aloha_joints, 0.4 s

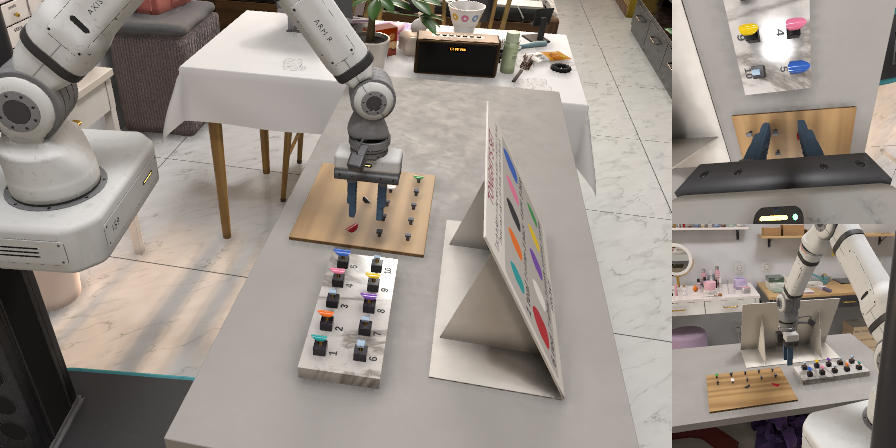R joints -7 40 104 0 35 -76, 589 68 92, 0 0 -100, -99 11 0, 38. Torso joints 543. Base. Camera 606 -848 699, -6 82 -57, 100 9 1
[-0.129, 0.699, 1.822, -0.004, 0.617, -1.329, 0.35, 0.543, 0.000, 0.000, 0.000]

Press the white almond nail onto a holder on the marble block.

[-0.331, 0.793, 1.622, -0.004, 0.723, -1.119, 0.35, 0.543, 0.000, 0.000, 0.000]
